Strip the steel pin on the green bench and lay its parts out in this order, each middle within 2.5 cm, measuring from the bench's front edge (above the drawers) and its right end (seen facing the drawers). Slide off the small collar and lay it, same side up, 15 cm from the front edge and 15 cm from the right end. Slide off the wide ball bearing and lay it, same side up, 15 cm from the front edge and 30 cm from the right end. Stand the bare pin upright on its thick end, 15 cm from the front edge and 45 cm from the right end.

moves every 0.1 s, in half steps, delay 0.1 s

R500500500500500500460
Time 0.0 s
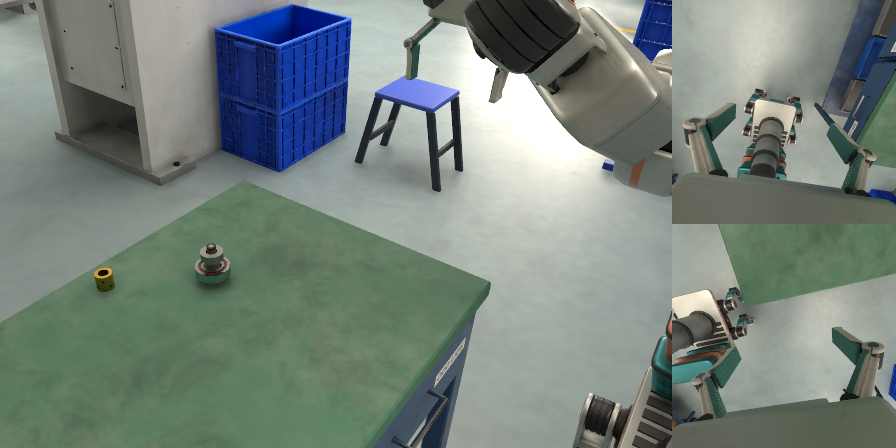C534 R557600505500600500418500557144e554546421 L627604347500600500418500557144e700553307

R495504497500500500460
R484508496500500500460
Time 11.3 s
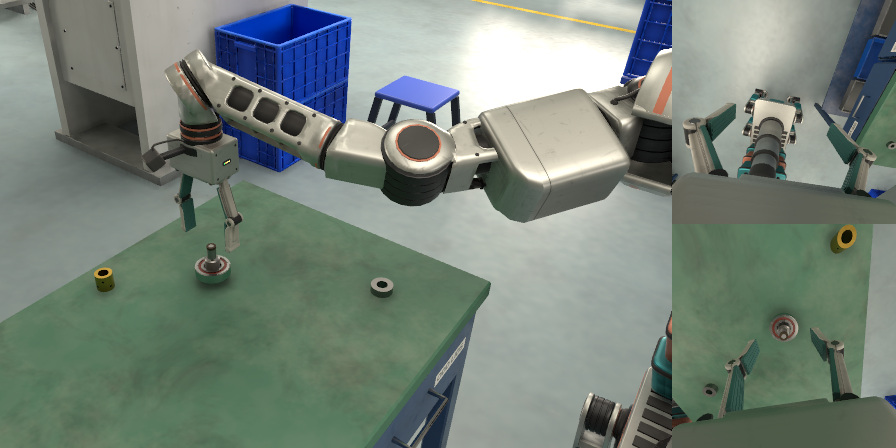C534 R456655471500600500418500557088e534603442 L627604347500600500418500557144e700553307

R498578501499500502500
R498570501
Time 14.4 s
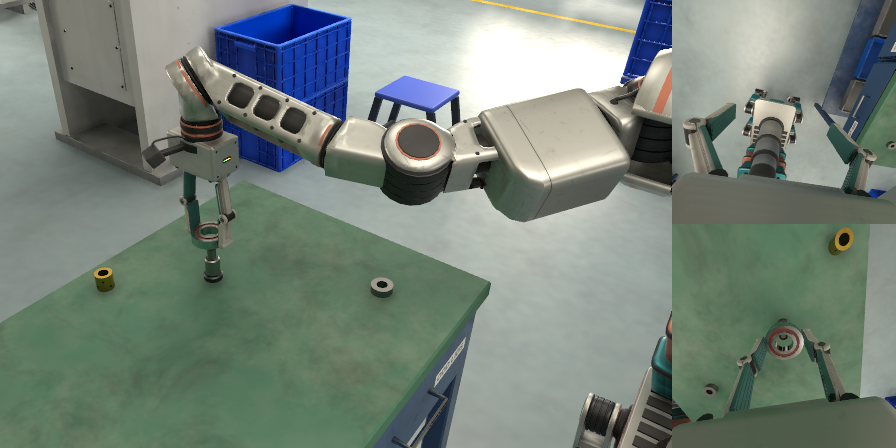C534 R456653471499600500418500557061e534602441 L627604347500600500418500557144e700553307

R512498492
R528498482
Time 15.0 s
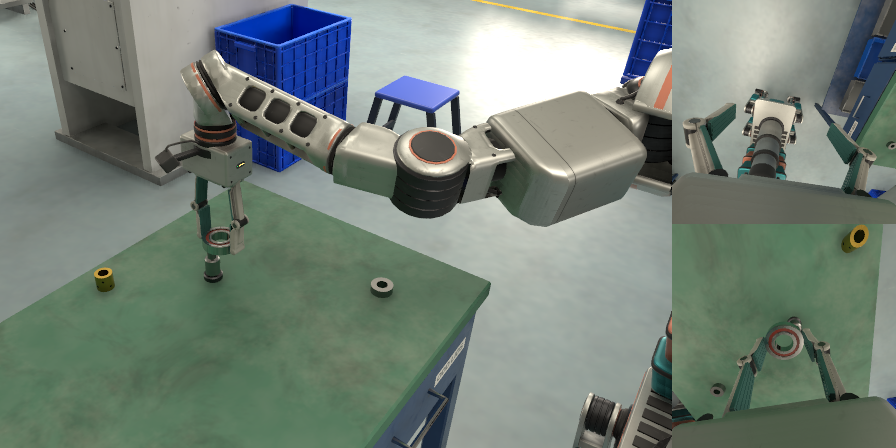C534 R465654465498600499418499557061e541601422 L627604347500600500418500557144e699553307

R610522425
R610530425
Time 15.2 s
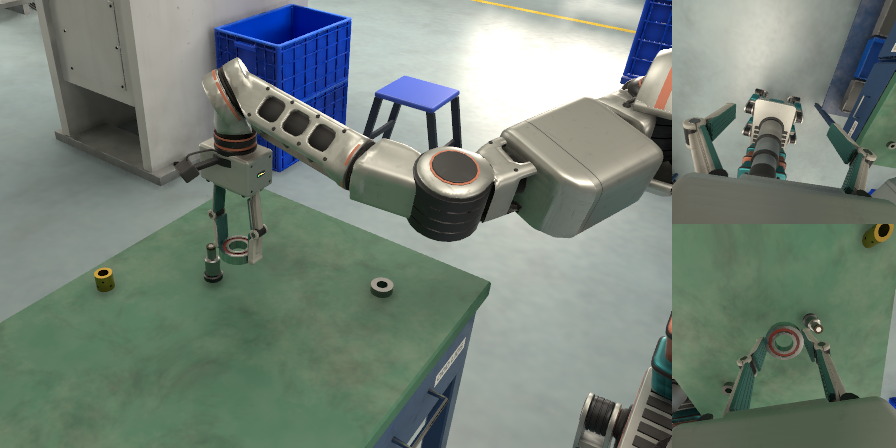C534 R471654460498600499418498557061e543602416 L627604347500600500418500557144e699553307

R610532425501500496500
R608532425
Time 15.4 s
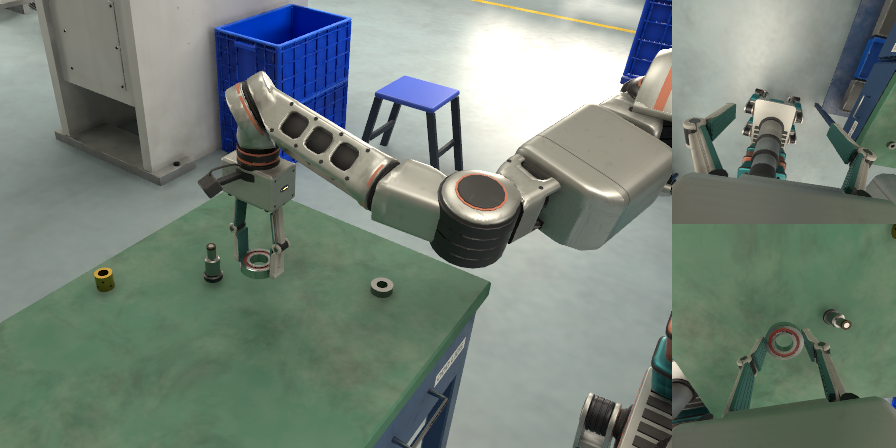C534 R481657454498600500418499557061e550604407 L627604347500600500418500557144e699553307

R608534425
R604538428
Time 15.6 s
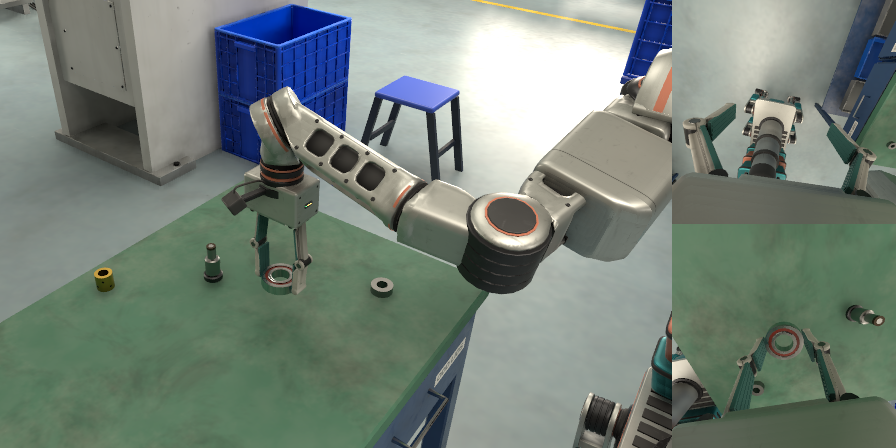C534 R490659448498600500418499557061e558607399 L627604347500600500418500557144e699553307

R598546435e593524432
R580552446e578506444
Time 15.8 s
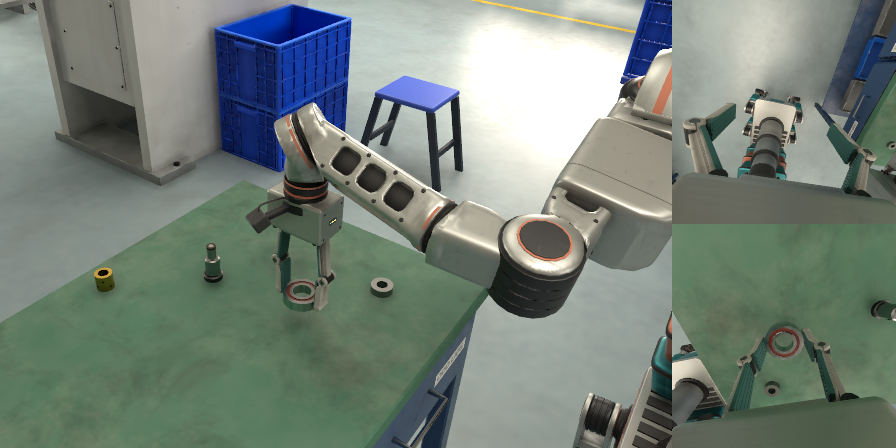C534 R499662442499600500418499557061e566610392 L627604347500600500418500557144e699553307

R552552462e554492462
R527546480e527486480
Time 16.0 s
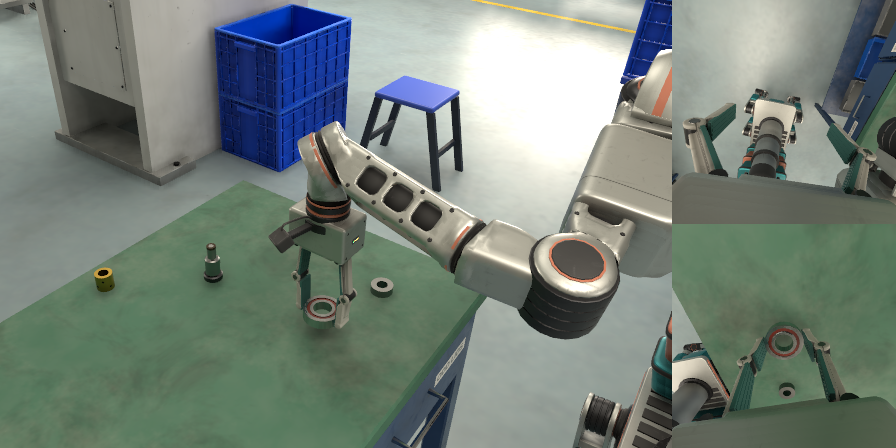C534 R506667437499600500418499557061e574611387 L627604347500600500418500557144e699553307

R510534491e510488491
R503526497500500500527e503492497
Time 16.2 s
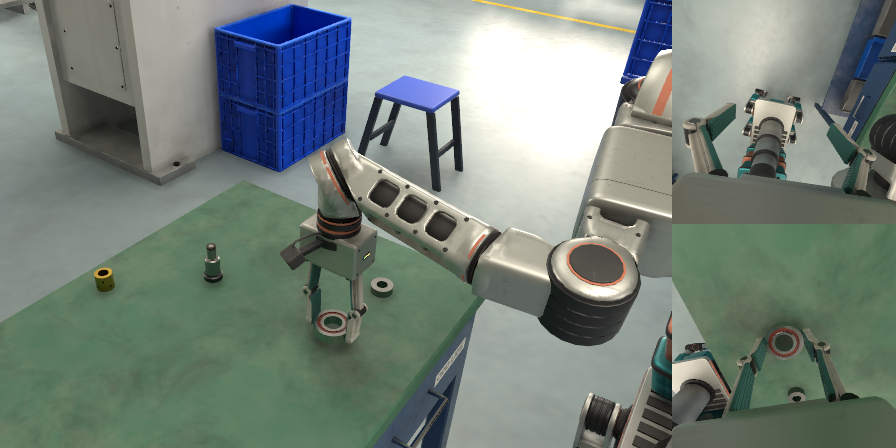C534 R509671435500600500418500557061e577610384 L627604347500600500418500557144e700553307

hold
hold
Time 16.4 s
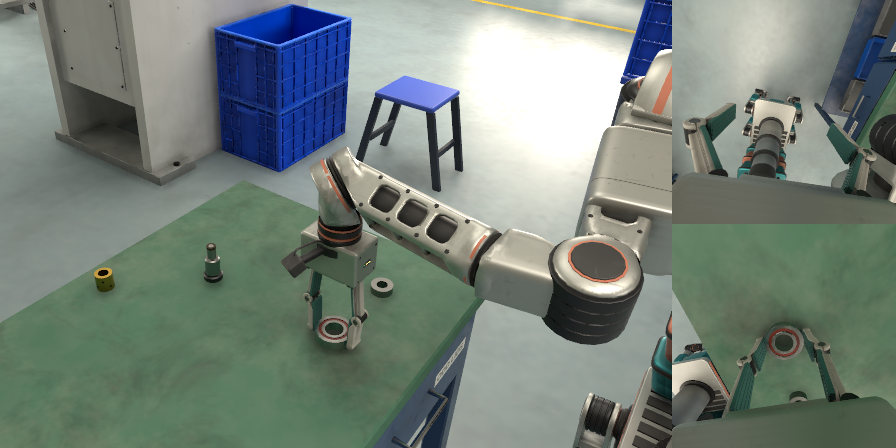C534 R510674434500600500418500557061e577609384 L627604347500600500418500557144e700553307

hold
hold
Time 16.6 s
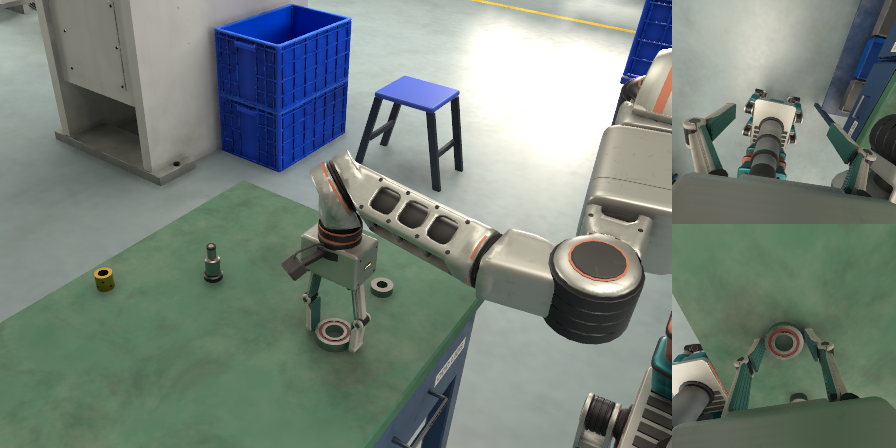C534 R510674434500600500418500557089e577609384 L627604347500600500418500557144e700553307

hold
hold
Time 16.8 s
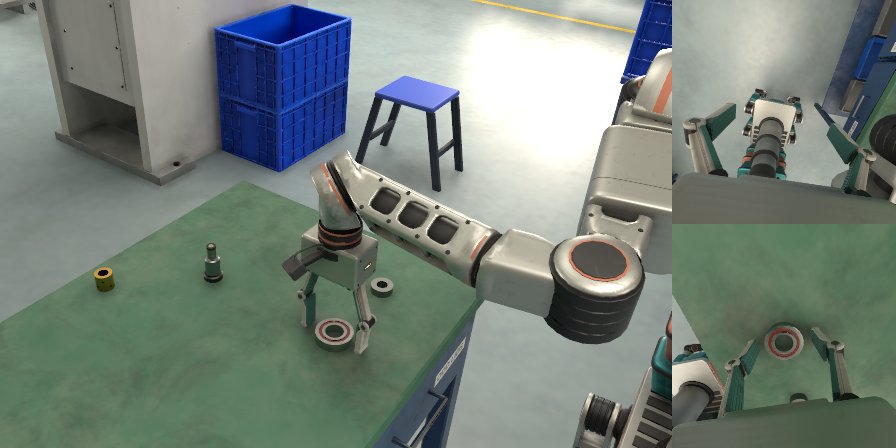C534 R510674434500600500418500557088e577609384 L627604347500600500418500557144e700553307

hold
R500490500
R500476500
R498450501
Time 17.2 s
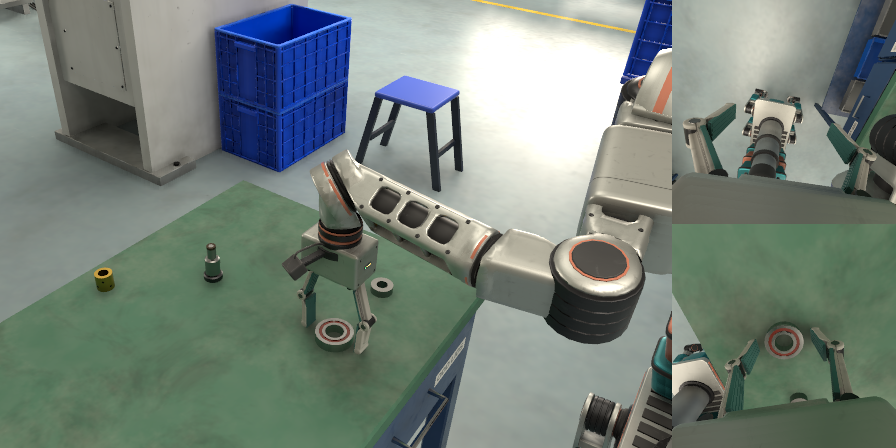C534 R510673434500600500418500557088e577608384 L627604347500600500418500557144e700553307

R491428507500500500468
R473410520
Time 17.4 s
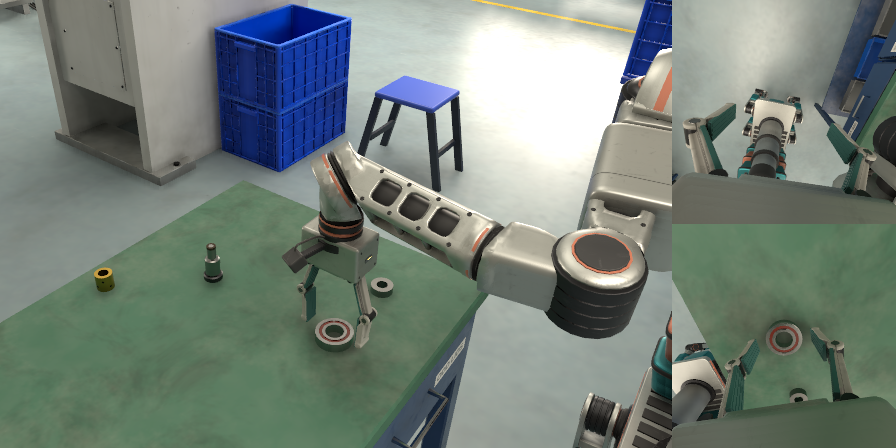C534 R510669434500600500418500557088e577607383 L627604347500600500418500557144e700553307

R448408538
R422426554
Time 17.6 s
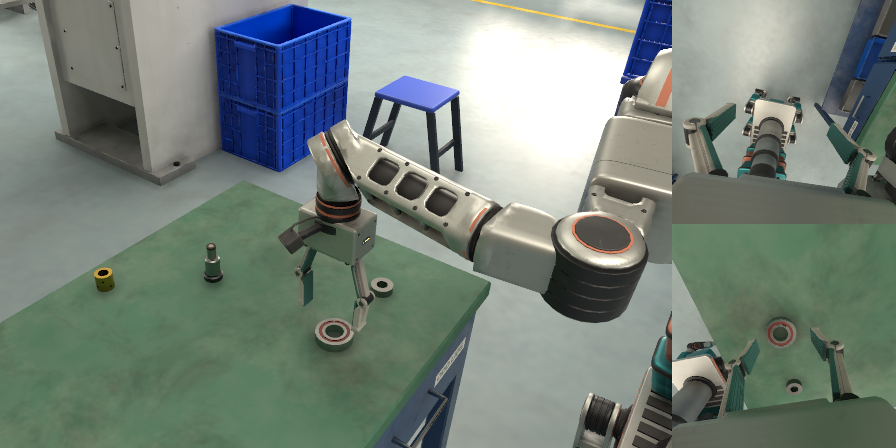C534 R507662436499600500418500557081e575601384 L627604347500600500418500557144e700553307

R405448567
R395472576
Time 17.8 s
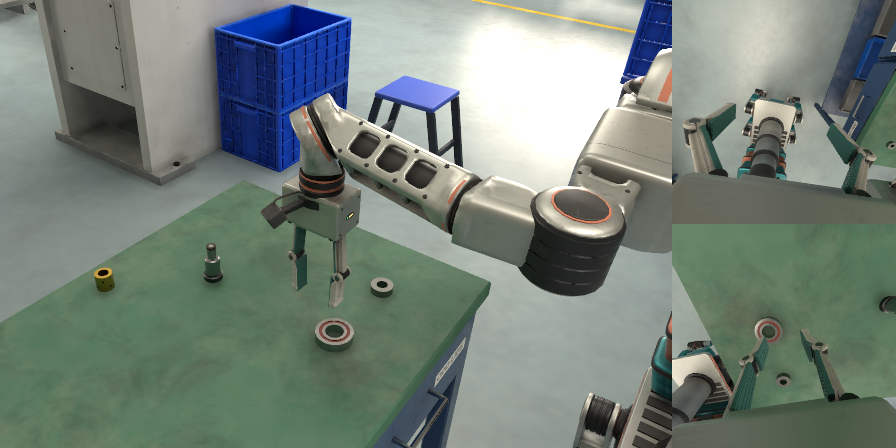C534 R498654442500600500418500557056e565594390 L627604347500600500418500557144e700553307

R389488578500500500500e403486597
R388496580
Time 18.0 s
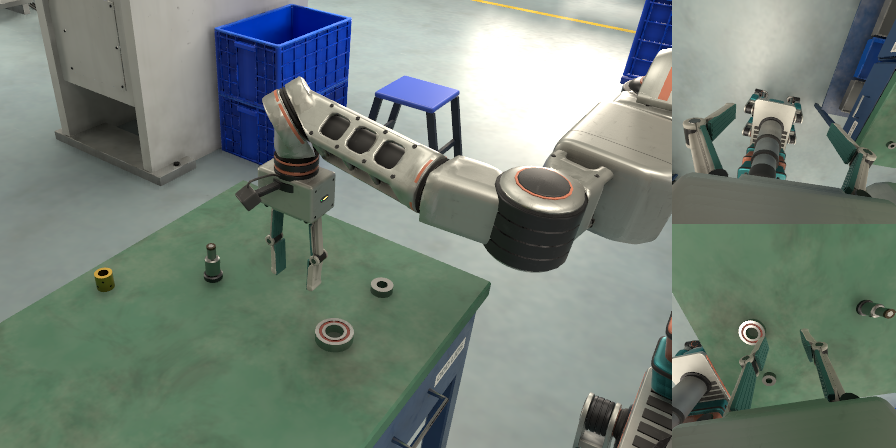C534 R489653448501600500418501557056e556593398 L627604347500600500418500557144e700553307

R388500580
R388500580
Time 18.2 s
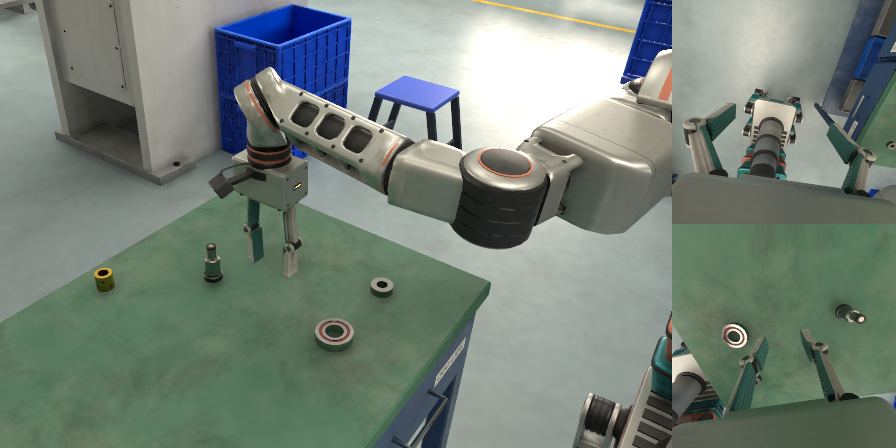C534 R482653453502600500418501557056e552592403 L627604347500600500418500557144e700553307

R389502578
R398502571
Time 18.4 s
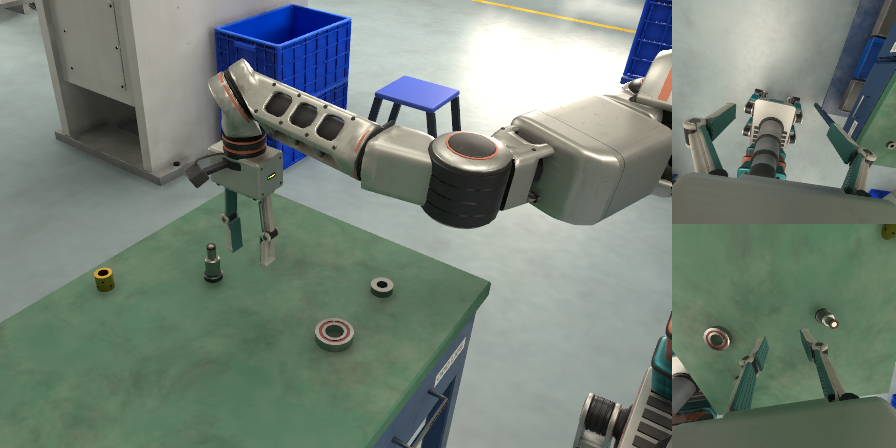C534 R470653462502600500418501557056e542593419 L627604347500600500418500557144e700553307

R411502561
R434500546
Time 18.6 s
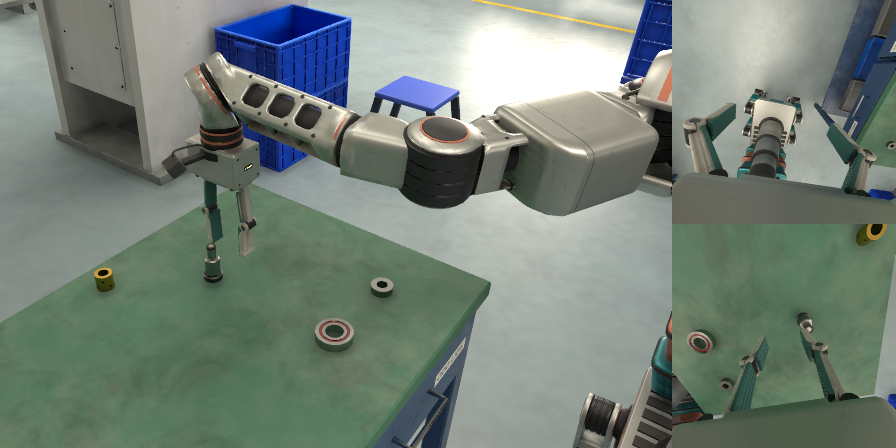C534 R462653467502600500418501557056e537593430 L627604347500600500418500557144e700553307

R454500530
R475500515
